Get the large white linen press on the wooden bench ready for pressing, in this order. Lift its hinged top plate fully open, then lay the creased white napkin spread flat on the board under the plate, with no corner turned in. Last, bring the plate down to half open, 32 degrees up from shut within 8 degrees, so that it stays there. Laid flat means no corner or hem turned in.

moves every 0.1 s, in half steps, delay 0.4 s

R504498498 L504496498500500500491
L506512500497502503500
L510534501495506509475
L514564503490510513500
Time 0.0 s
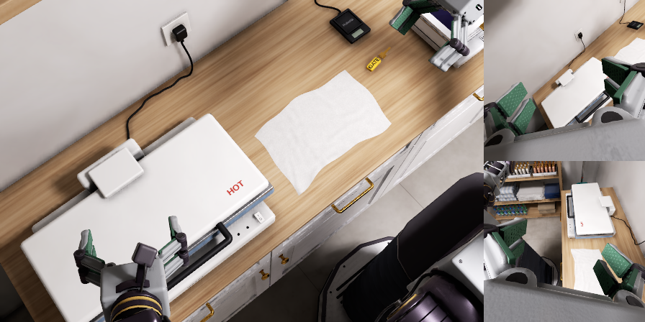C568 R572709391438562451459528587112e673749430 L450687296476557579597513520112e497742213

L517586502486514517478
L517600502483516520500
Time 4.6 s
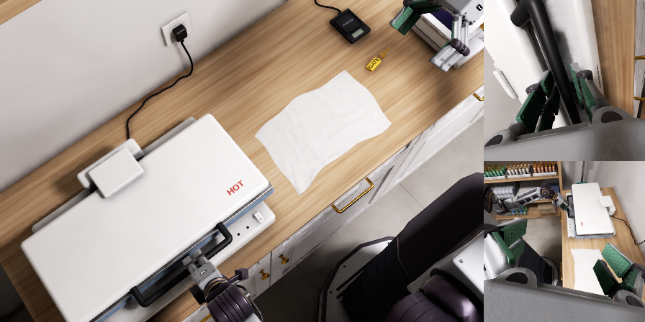C568 R572709391438562451459528587112e673749430 L458818311459574553545567441017e547800207

L503430500
L500410503
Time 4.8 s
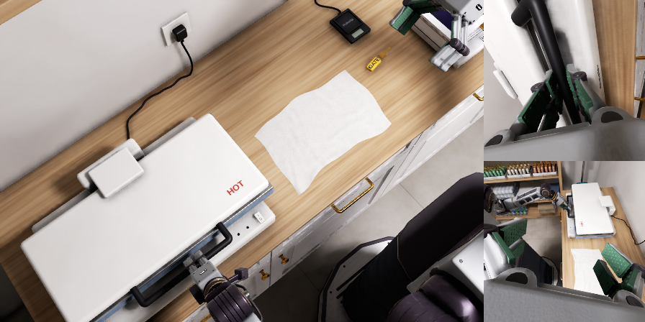C568 R572709391438562451459528587112e673749430 L458818311460574553546567441017e547800207

L496398507500500503500
L493394513499500501500
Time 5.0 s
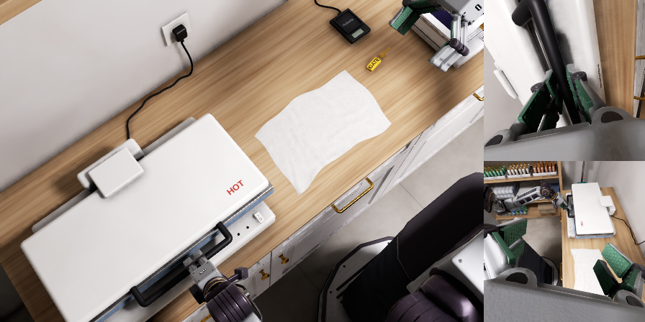C568 R572709391438562451459528587112e673749430 L458815310460575553546566441017e546800208

L488392519e417472523
L484392526501502501507e413466527
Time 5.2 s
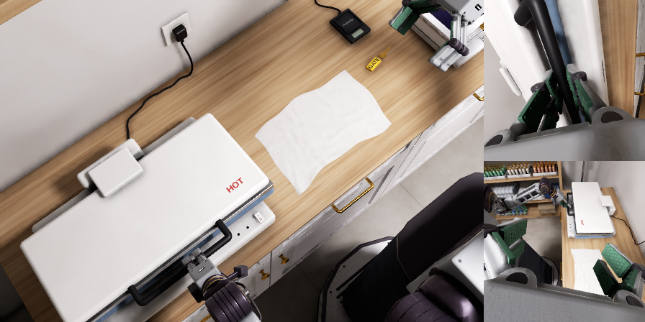C568 R572709391438562451459528587112e673749430 L458806310460575553546566441017e542798208

L478394532e409452529
L474396536500500503500e407438528
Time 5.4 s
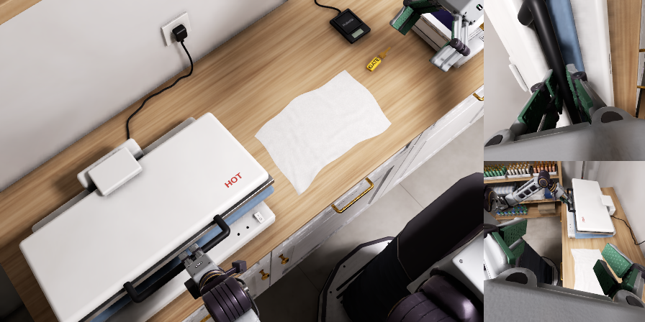C568 R572709391438562451459528587112e673749430 L458795311460576551547565440017e534795209

L471402542
L467406546501502501500
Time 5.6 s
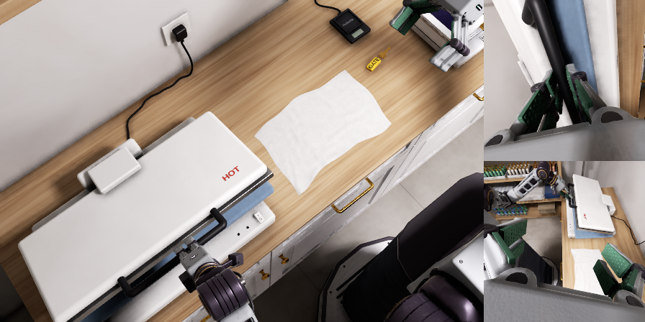C568 R572709391438562451459528587112e673749430 L456784314461576551547564440017e525792212

L467416549501502501500
L467426549
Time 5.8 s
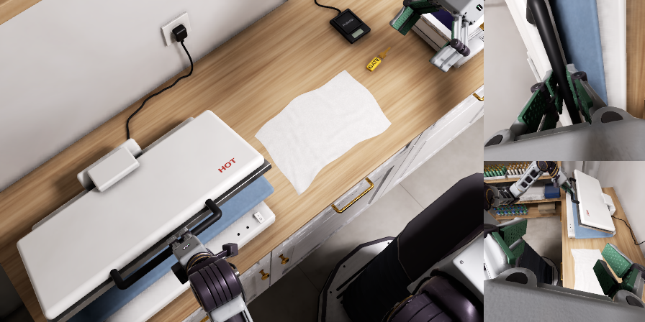C568 R572709391438562451459528587112e673749430 L453773317461577551547564440017e515785214

L471440542
L478458532
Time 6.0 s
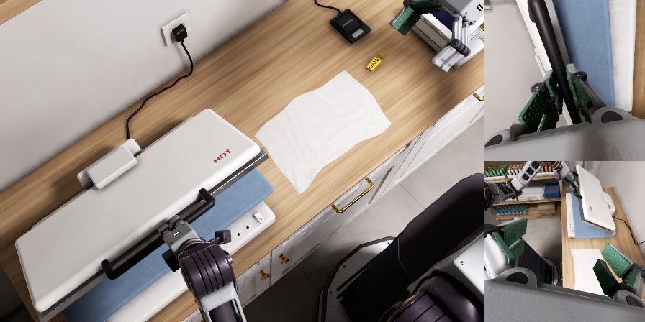C568 R572709391438562451459528587112e673749430 L450763321461577550548563439017e506776217

L485472524
L486476523501502501500
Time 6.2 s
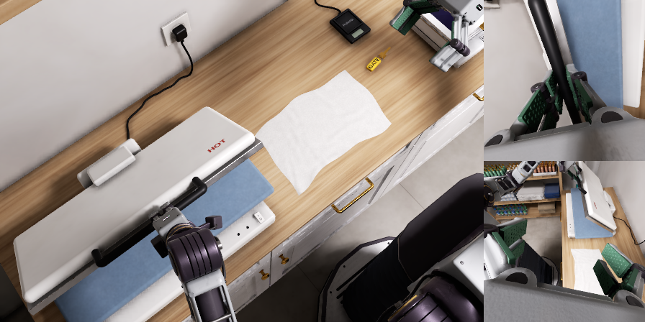C568 R572709391438562451459528587112e673749430 L447755326461578550548563439017e499765218

L486476523
L488476524
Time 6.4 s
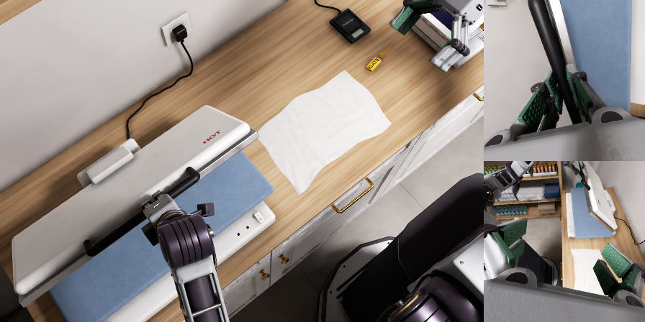C568 R572709391438562451459528587112e673749430 L444750329461577550547564439017e496756219

L486476523
L485478522500500500500
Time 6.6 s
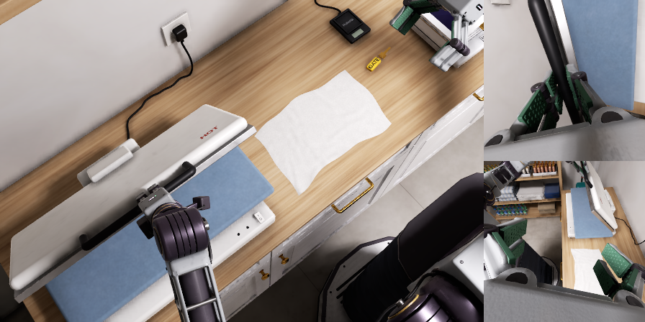C568 R572709391438562451459528587112e673749430 L442748331461577550547564439017e495750218

L485478522e511386505
L485478522e507416515
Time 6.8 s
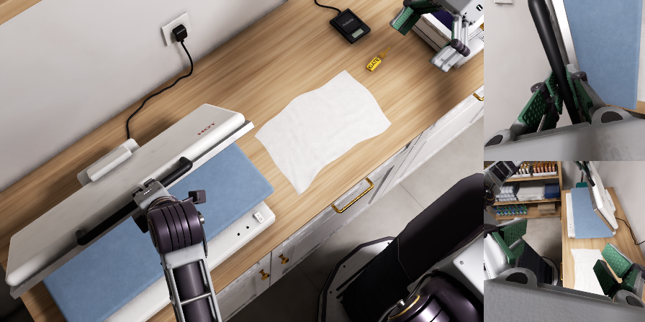C568 R572709391438562451459528587112e673749430 L441745333461577550547564439017e494740218

L484478523
L485478524
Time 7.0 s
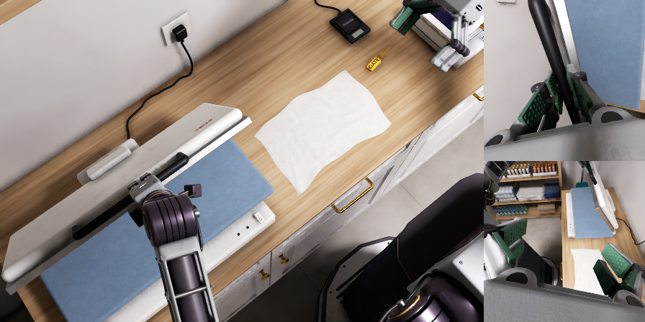C568 R572709391438562451459528587112e673749430 L439743336462578550548563439017e495726216

L481474529
L474468536
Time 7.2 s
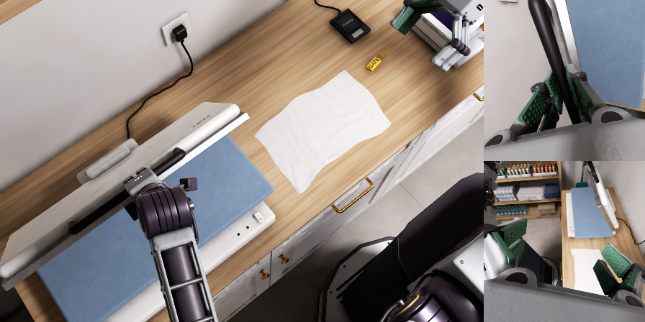C568 R573709391438562451459528587112e673749430 L437741338462578550548563438017e496717218

L474468539499500501500
L478474534
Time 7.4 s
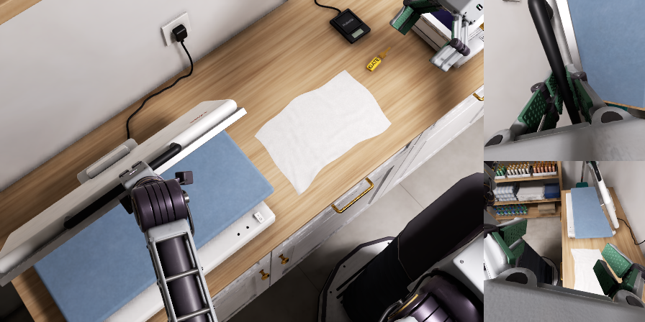C568 R572709391438562451459528587112e673749430 L436738340462578550548563439017e497711220

L486482523
hold
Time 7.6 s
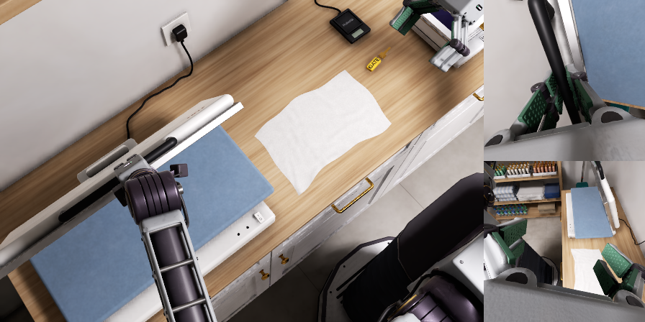C568 R572709391438562451459528587112e673749430 L433735344462578550548563439017e497704225

hold
hold
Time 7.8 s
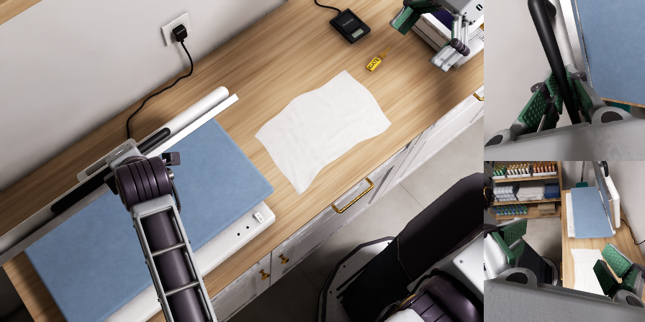C568 R572709391438562451459528587112e673749430 L430732347462578549548562438017e497699229

R503500503500500500496 L501496501501502501528
R503510508500502500500 L501498501
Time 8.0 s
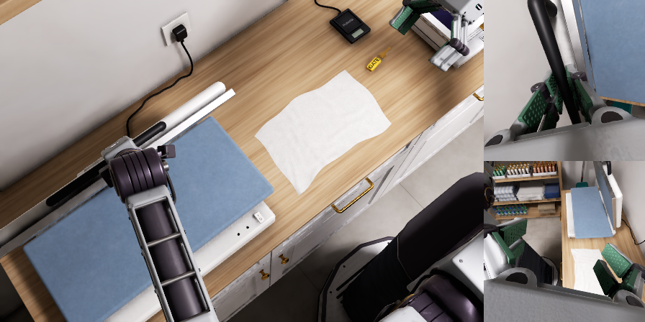C568 R572709391438562451459528587112e673749430 L429732348462578549548562438017e497698231

R502522513501506499489 L504500498
R503532517503508500500
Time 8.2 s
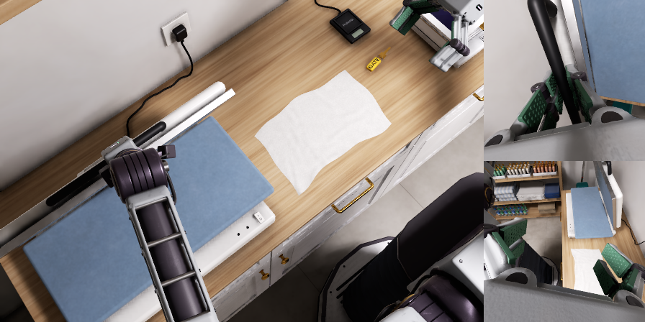C568 R572709391438562451459528587112e673749430 L429732348462578549548562438017e497698231

R505540521504510498489 L508492494
R503550525504512498500 L514478486
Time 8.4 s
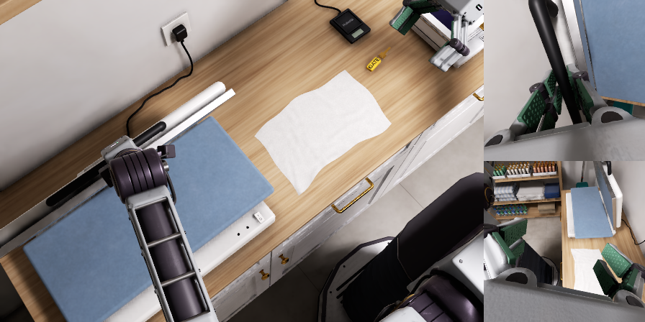C568 R572710392438562452460528587108e674749430 L429732349462578550547563438036e497698231

R501556531503514497487 L523462475500498500500
R502560532504514496500 L533458465503496497500
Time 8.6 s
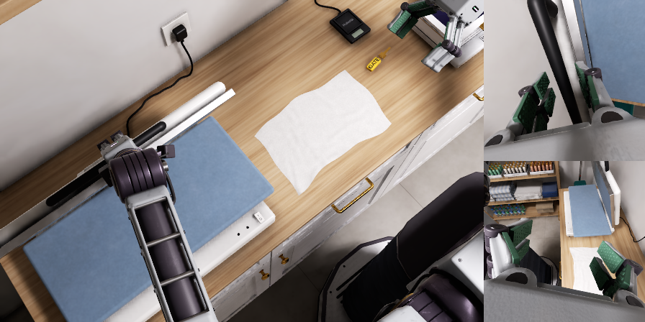C568 R572714394437563454463527589101e676751430 L429732349462578550547563438045e497698230

R502558532506516497488 L543468461504492493500
R502558532506516497500 L552510466507486487500
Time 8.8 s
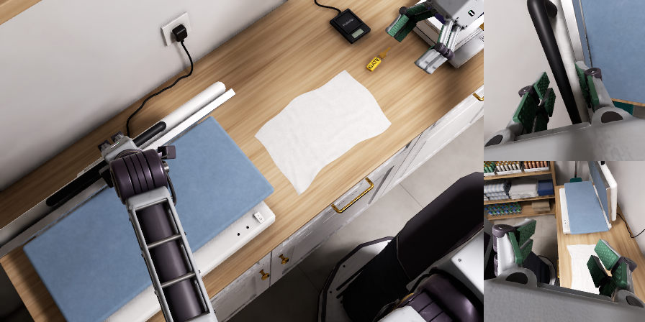C568 R572720397435564458467526591091e680753429 L430731348462578550547563438045e497699229

R501558534504514498488 L559554479508482486500
R499560533504514498500 L561582492507482487500e488572478
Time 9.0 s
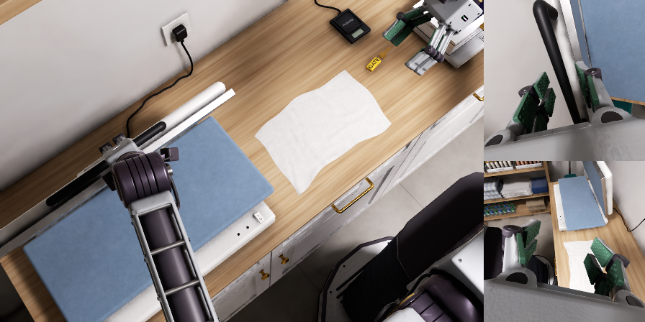C568 R571726400434565462472526593081e684755428 L433726344462577550548563440045e498700225

R499560533504514496489 L558588500507484487500
R501556531504514496500 L554584504505486489500
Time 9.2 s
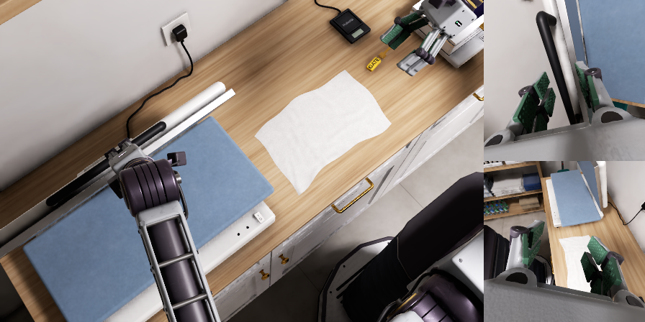C568 R571733404433567468478524595071e689757427 L438726340462578551554563444045e499705221

R502550527504512498500 L548574507505488491500
R505534518504510498500 L537552505503492494500
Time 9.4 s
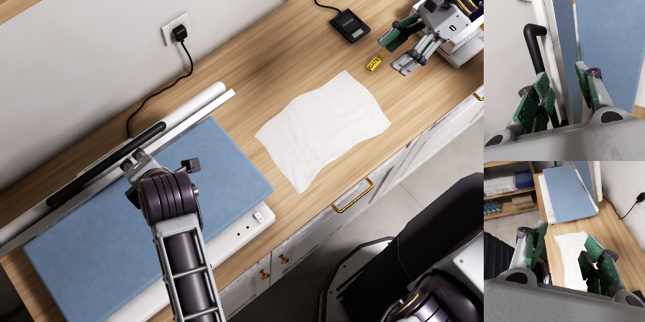C568 R571740407432567472483523596061e693759425 L445735339463578551561562450045e498714217

R504512507 L520522500
Le503482497
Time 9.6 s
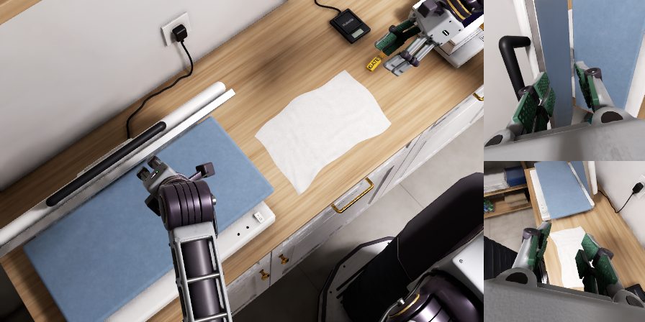C568 R571746411432569476488522597052e695760424 L450745340463578551566560455045e496724216

Le507466493
R503504503500502500493 L508504497501500499500e508460494
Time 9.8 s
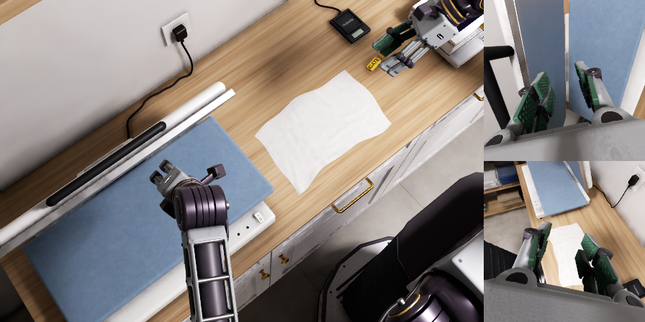C568 R571751413431570480492520598052e698761423 L454751342463578551569559458045e495732217

R502526516501506499500 L528540505504496496500e504490496
R501546525503510497500 L546568513504490493500e496516504
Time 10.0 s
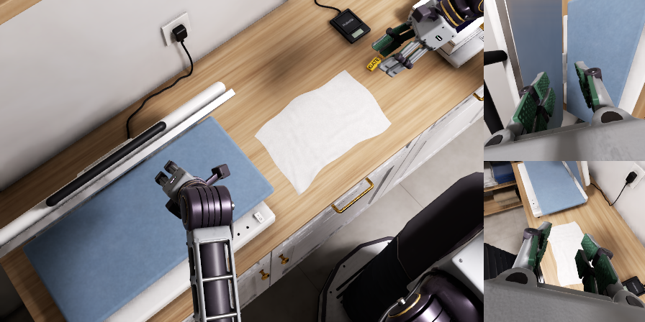C568 R571751414431570481493520598052e698760423 L454752342464578550569559458045e495731217

R501548528504512498500 L544568517504490493500e489554514
R502542524504512498500 L539562518504492493500e482586519
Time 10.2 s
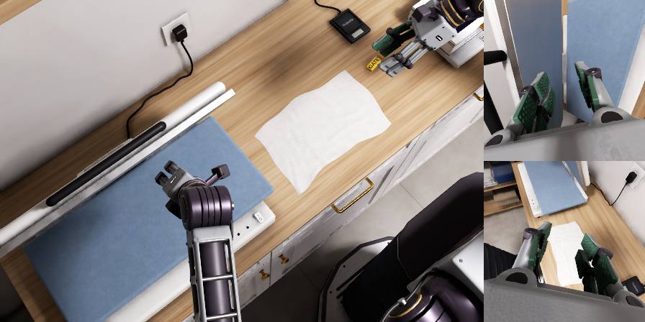C568 R571752414431570481493520598050e698761423 L455753342464578550569559458045e496727216

R502540521504510498500 L536556518507492493500e489588520
R501544523504512498500 L544566529507488493500e487596534
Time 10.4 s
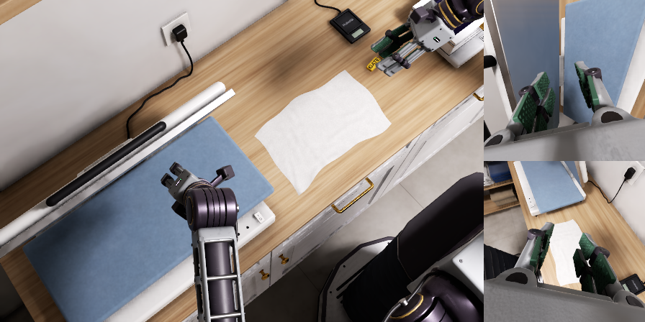C568 R571757417431571484497519598045e700761422 L459760344464578551572558462045e496727216

R501556528503514497500 L552580538507488490500e488614547
R499558533503514497500 L549572550507486490500e491614558
